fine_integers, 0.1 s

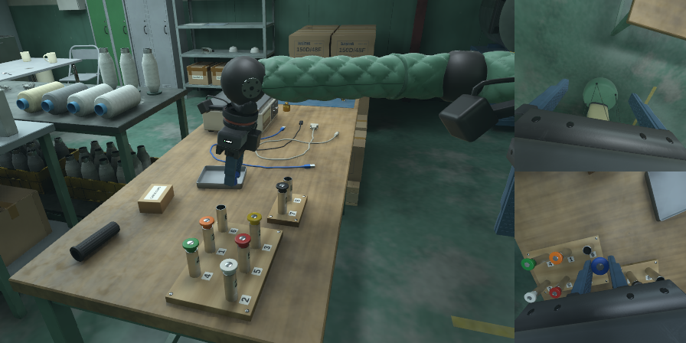R 1031 -189 140, 18 0 -98, 0 -100 0, 29. L 625 148 280, 0 0 -100, 0 -100 0, 110. Camera 775 435 497, 27 -85 -46, -96 -29 -3
103114,-18870,14001,31257,-16,2843,2855,62463,14780,27953,31415,15,-28,11000

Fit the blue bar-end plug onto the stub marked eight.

100164,-22888,14727,31301,-9,2764,0,62399,14709,28009,31431,21,-13,11000
